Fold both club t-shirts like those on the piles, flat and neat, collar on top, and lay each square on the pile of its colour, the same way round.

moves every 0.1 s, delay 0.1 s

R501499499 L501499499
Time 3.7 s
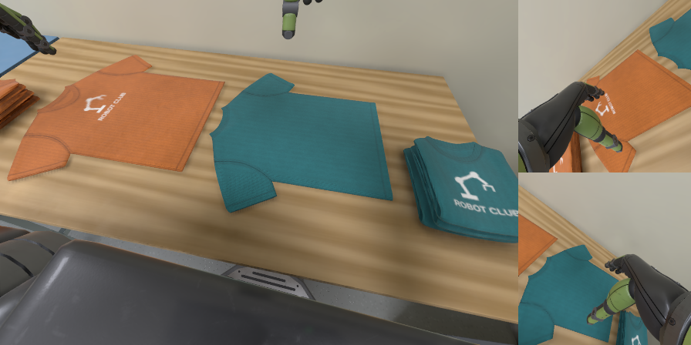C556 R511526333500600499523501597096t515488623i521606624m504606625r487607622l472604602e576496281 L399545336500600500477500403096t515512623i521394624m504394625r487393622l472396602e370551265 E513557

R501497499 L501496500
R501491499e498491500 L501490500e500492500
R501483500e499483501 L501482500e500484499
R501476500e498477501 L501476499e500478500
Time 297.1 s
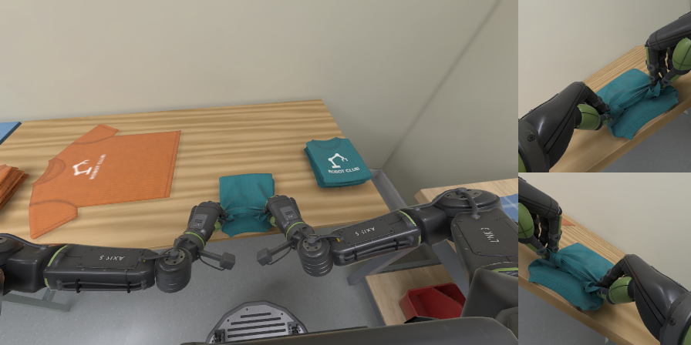C549 R505637326473588539478455586001t515536626i522551626m504553626r488548622l472550610e598586297 L471637323519588543495545411000t515461625i522448626m504448626r487452622l472450609e387586272 E495550

R500500498495498497500t500481499i499521499m500518499r500522500 L500500498495502502500t500522499i499478499m500480500r500481499l501481499
R500500498495498497500t500488500i500515499r501511498 L500500498495502502500t500516500m500486500r501490498
R501500498496498497500t500496500i500506499m500503499l502505499 L500499498495502502500t500506500i500494500r501495499l501495499
R501500498496498498500 L499500497495502502500
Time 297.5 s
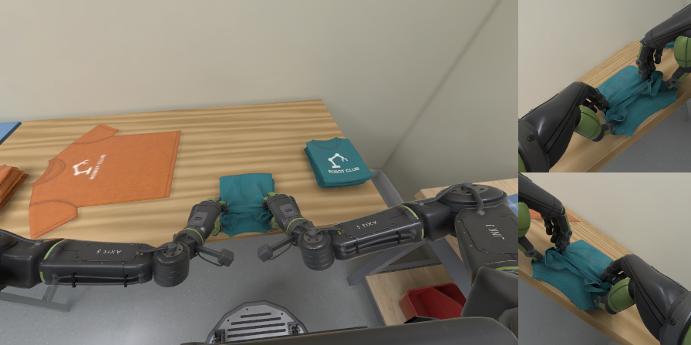C549 R505637326475591532474462589039t515520624i521573626m504573625r487574622l471574610e598583298 L471638322519591536491539408039t515480624i521426626m504427625r487428622l472426609e386584273 E495550

R501501498496498498500l501502500 L500501497495502501500r500499500
R501501498496498497500l500501500 L500501497496502502500i500501500
R501501497496498497500 L500501498496502502500
R501501497496498497500 L500501497495503502500
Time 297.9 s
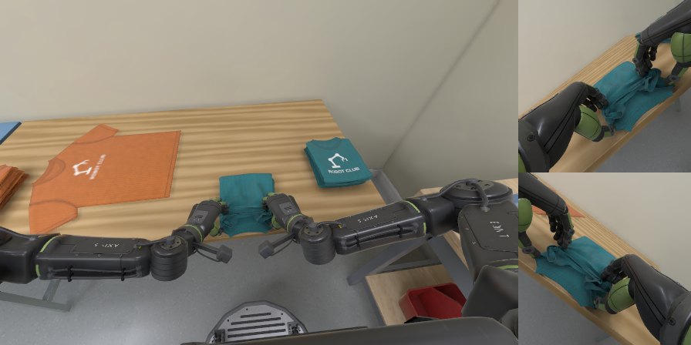C549 R506638325477594526469468590040t515519625i521575625m504574625r488575621l473577609e599581299 L471638321517594529488532406041t515481625i521425626m504425625r488425621l472423609e386582274 E495550

R502502497496498497500 L499502497496503502500
R501504497496497497500 L499504496496503503500
R501505497496497497500 L500505496496503503500
R501505497497497497500 L500504496496503502500
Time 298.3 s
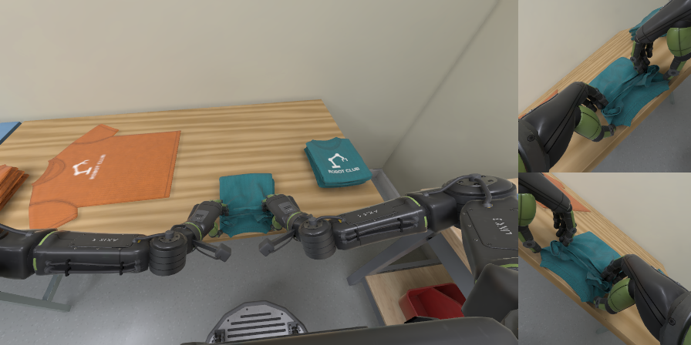C549 R506640323481596519465475590040t515519625i521575625m504574625r488575621l473577609e599579300 L470640320515596522483525405041t515481625i521426626m504425625r488425621l472423609e386580275 E495550

R501504497497498497500e498495504 L500504497497502502500
R501503497498498498500e499494504 L499503497497501502500
R501501497499499499500 L500501498
hold
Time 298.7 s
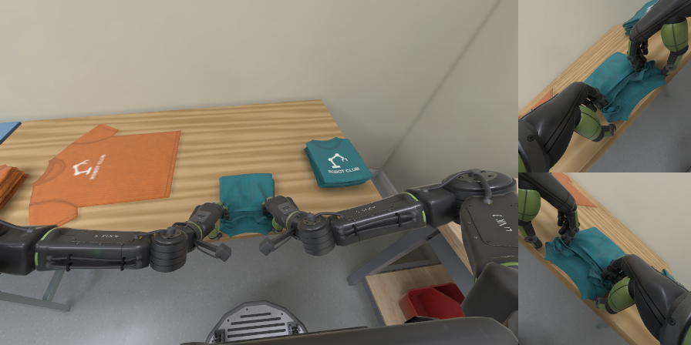C549 R507642322484598514461480590040t515519625i521575625m504575626r488575621l473577609e598577301 L470642319513598517479519404041t515481625i521426626m504425625r488425621l472423609e386579276 E495550

R500500499
hold
Lm500501501
L500500499
Rt500505500i500495500m500494500r500495500l500495500 Lt500494500i500506500m500505500r500505500l500506500
R500500500 L501500500m500506500
R499500501t500505500l500495500 L501500501i500506500m500506500l500506500
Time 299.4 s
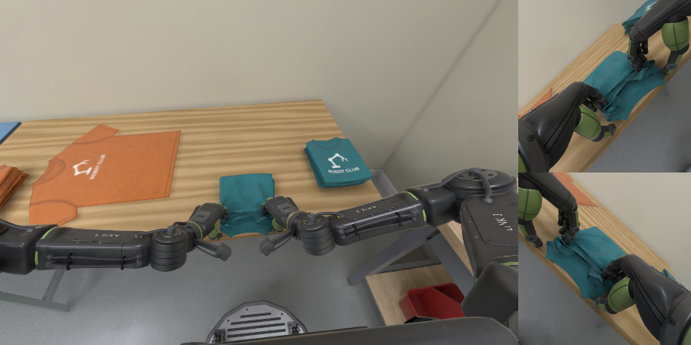C549 R507642322484598514461481590039t515520625i521574625m504574626r488574621l473576609e598577301 L470642319513598517479519404039t515480625i521427626m504426626r488426621l472424609e386579276 E495550

R499500501t500505500i500495500m500494500r500496500l500495500 L501500501t500495500i500506500m500506500r500505500l500505500
R499500501t500504500i500495500m500494500r500496500l500495500 L501500501t500495500i500506500m500506500l500505500
R499500501t500505500i500495500m500494500r500496500l500495500 L501500501t500495500i500506500m500506500r500505500l500505500
R499500501t500505500i500495500m500494499r500496500l500495500 L501500501t500495500i500506500m500506500r500505500l500505500e501497504
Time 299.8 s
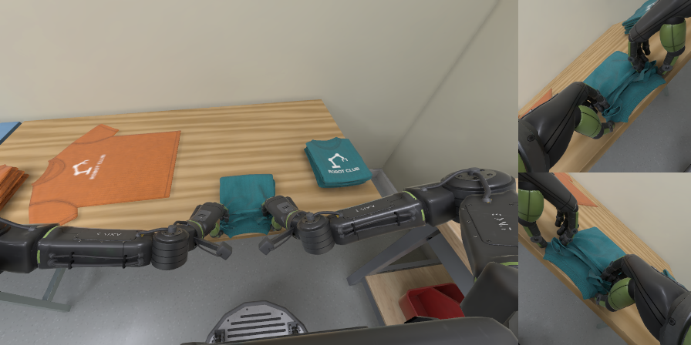C549 R507642323484598514461481590026t515526625i521568625m504567626r488568621l472569609e598577301 L470642319513598517479519404025t515473625i521435626m504433626r488433621l472432609e386579277 E495550

R499500501t500505500i500495500m500493499r500496500l500495500 L501500501t500495500i500506500m500506500l500505500
R499500501t499505500i500495500r500496500l500495500 L501500501t500495499i500507499m500507499r500505500l500505500
R499500501t499505500i500494500m500494500r500496500l500495500 L501500501t500495499i500507499m500507499r500505500l500505500
R499501500t500506500i500494500m500494500r500496500l500495500 L502500501t500495500i500506500m500507499r500505500l500505500
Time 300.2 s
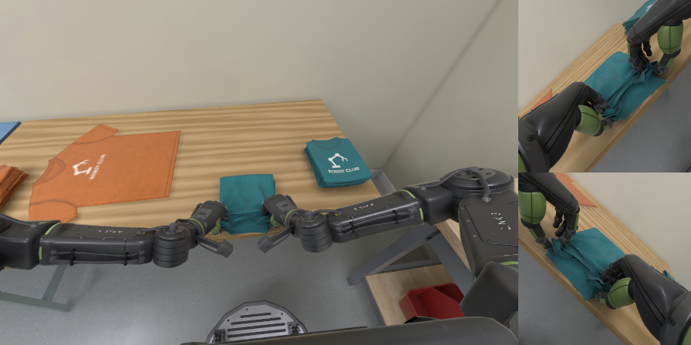C549 R506642324484598514461480590016t515531625i521563626m504562626r488563621l472563609e597577302 L471642320512598517479519404013t515468625i521442626m504438626r488438621l472438609e387578278 E495550

R499501500t500507500i500494500m500494500r500496500l500495500 L502500501i500505500m500506500r500505500l500505500
R499501500t500507499i500493499m500493499r500496500l500495500 L502500501t500495500i500506499m500506500r500505500l501505500
R499501500t500508499i500492499m500498499r500496500l500495500 L501500501t500493499i500507498m500506499r500505500l501505500
R499501501t499505499i500492499r500495500l500495500 L501501502t500492499m500506499r500505500l500505500
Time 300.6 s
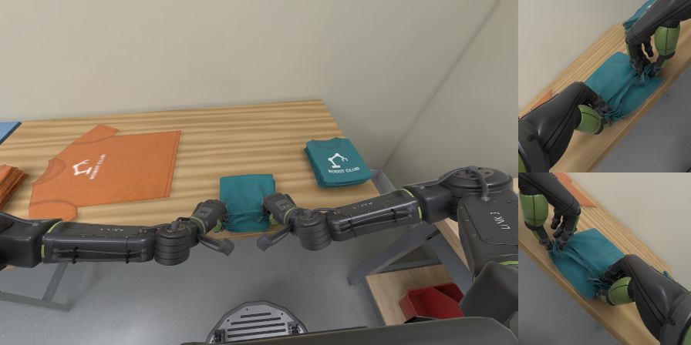C549 R506642325484598515461480590008t516535626i521558626m504558627r488559621l472557609e597577302 L471642321512598517479519404005t515466625i521447626m504445626r488444622l472444609e387578279 E495550

Rt499504499i500492499r500495500l501494500 L501501501t500497499m500506500r500505500l500505500
Rt500510497i500495498m500497499r500493500l501497500 Lm500505500r500505500l500504500
Rt501519494i499491496m500494498r500494500 Lt500489497m501502499r500504500
Rt502527490i499487494m501492497 L500500499t501479494i499507497m501503497
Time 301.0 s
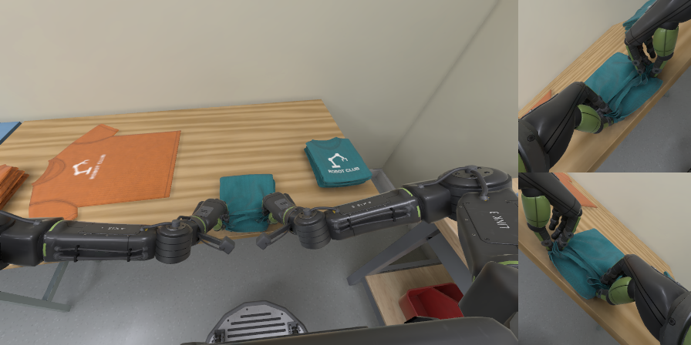C549 R505642325484598514461481590006t515535626i521554627m504557626r488553622l472550609e596576303 L471642322512598517479519404002t515467626i521450625m503450626r487451622l472450609e388578279 E495550

R500498500t502530488i499487494m501491497r500497500 L500497500t502471489i499511495m501505496
R501494500i498487494l500499500 L500493501t502472489i498513495
R501488502t502531488m500492497 L500488502
R500483503i498487494r500498499 L500484503
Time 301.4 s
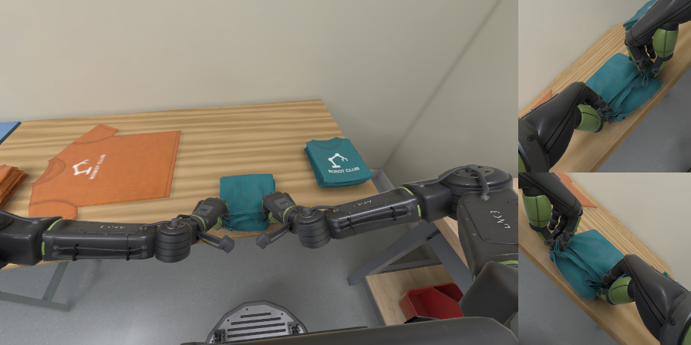C549 R505641325484598514461481590003t516535626i522551626m504555626r487549622l473550609e597576303 L471640322512598516479519404000t515462625i522448626m504450625r488453622l472451609e387577279 E495550

R499481503l500499500 L500482503i500515494m501506497
R499482503e500487504 L500482503
R500485502 L500485502
R500489501 L500489501500501500500t502474489
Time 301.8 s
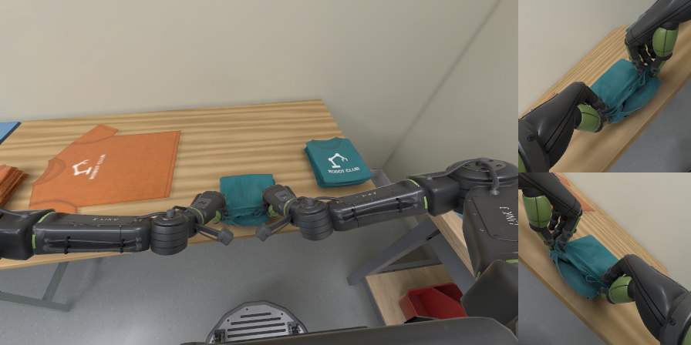C549 R505634327484598514461481590003t515538626i521555627m504555626r487548622l473549609e597572304 L471634324513598516479519404000t515462625i522449626m504450625r488453622l472451609e387573280 E495550

R500494500 L500494500
R500497500
hold
hold
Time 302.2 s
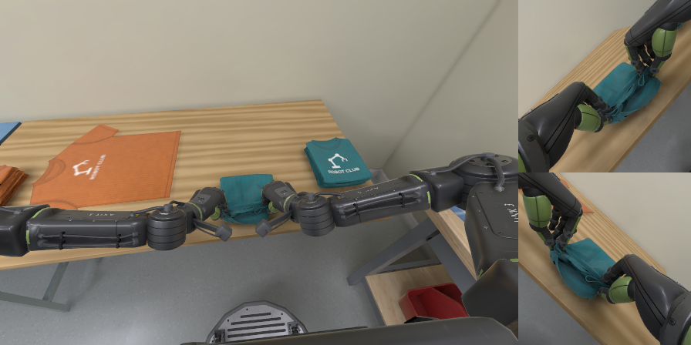C549 R505631327484598514461481590003t515538626i521555627m504556626r487548622l473549609e597570304 L471631324513598516478519404000t516462625i523449626m505450625r488453622l472451609e386572280 E495550

hold
hold
L499499500
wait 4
R500496500 L500497500
R500493501500501501500 L500494501501499499500
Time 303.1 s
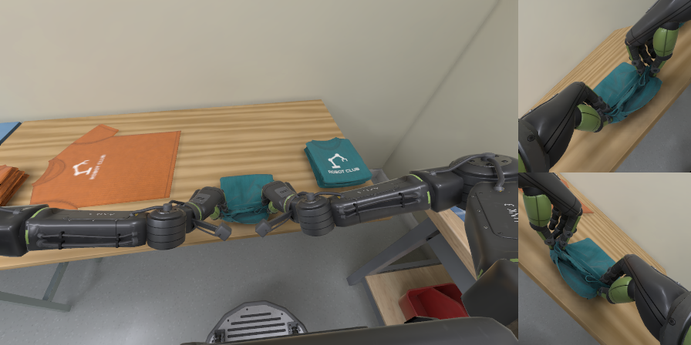C549 R505631328484598514461481590003t515538626i521555627m504556626r487548622l473549609e598570304 L471631324513598516478519404000t516462625i523449626m505450625r488453622l472451609e386572280 E495550

R500488504500502502500 L499488504501498498500e499492502
R500483506499503502500 L499483506500497498500
R500478509499504503500 L498478509500496497500
R500473513500504504500e502484502 L498474512500496497500
